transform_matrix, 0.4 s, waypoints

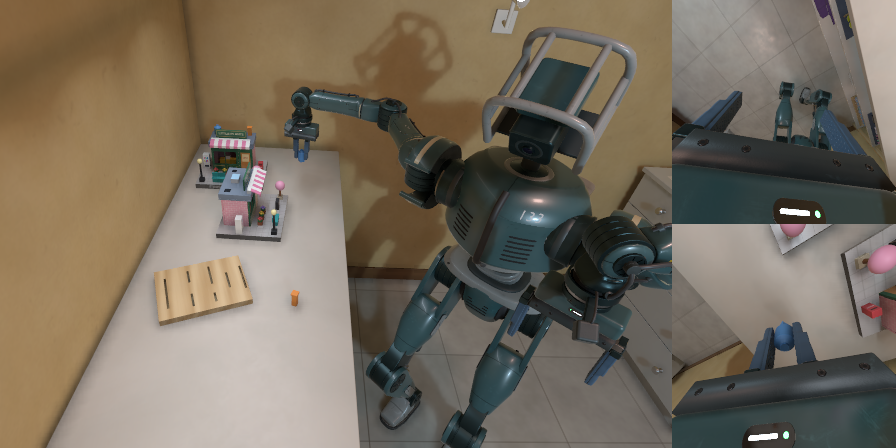R -21 -752 918, -1 0 -100, 50 -87 0, 25. L 360 211 1110, 0 0 -100, 0 -100 0, 110. Base. Camera 898 208 1624, -61 -51 -60, -68 73 7
right matrix: 0.869 0.495 -0.008 -0.021 0.495 -0.869 -0.002 -0.752 -0.008 -0.002 -1.000 0.918; gripper: 0.025
left matrix: 1.000 0.001 0.001 0.360 0.001 -1.000 0.000 0.211 0.001 0.000 -1.000 1.110; gripper: 0.110
base: 0.000 0.000 0.000

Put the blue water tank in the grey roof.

right matrix: 0.965 0.261 0.000 0.133 0.261 -0.965 0.004 -0.739 0.001 -0.004 -1.000 0.982; gripper: 0.020
